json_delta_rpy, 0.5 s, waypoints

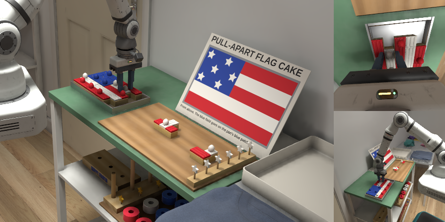R 527 208 49, -1 0 -100, -98 -22 1, 34. Base. Camera -118 -1354 803, 42 79 -45, 89 -44 5

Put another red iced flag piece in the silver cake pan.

{"arm": {"position": {"x": 3.6, "y": -59.2, "z": 40.3}}, "base": {"forward": 0.1, "left": 0.0, "turn_left": 0.0}}
